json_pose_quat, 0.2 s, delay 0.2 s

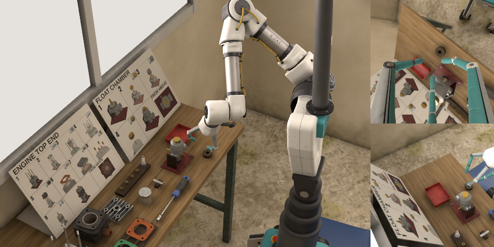R 435 -47 103, 30 -38 -87, 13 92 -36, 58, tips 0 -35 200, 30 18 200, -30 18 199. Camera -106 1427 1544, 29 -70 -65, -93 -38 -1
{"arm": {"position": [0.435, -0.047, 0.103], "rotation": [0.161, 0.036, 0.968, -0.191], "gripper": 0.058, "thumb": [0.000, -0.035, 0.200], "index": [0.030, 0.018, 0.200], "middle": [-0.030, 0.018, 0.199]}}

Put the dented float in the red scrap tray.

{"arm": {"position": [0.422, -0.062, 0.069], "rotation": [0.113, -0.276, 0.910, -0.288], "index": [0.031, 0.017, 0.200], "middle": [-0.030, 0.019, 0.199]}}
